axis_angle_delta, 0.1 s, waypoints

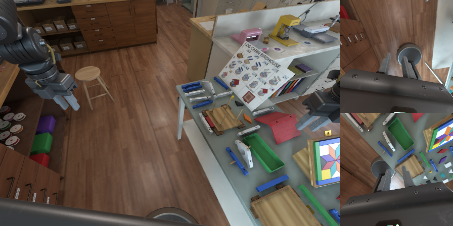R 425 -383 373, 0 0 -100, 0 -100 0, 30. L 425 386 373, 0 0 -100, 0 -100 0, 30. Base. Head 6 51. Camera 126 10 746, 63 7 -77, 11 -99 0

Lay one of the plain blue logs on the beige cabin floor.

right position: 0.0 -0.2 0.0; rotation: -0.37 0.85 0.38 0.4
left position: 0.1 -0.2 0.0; rotation: -0.73 0.58 0.36 0.4
base: 1.2 0.0 0.1
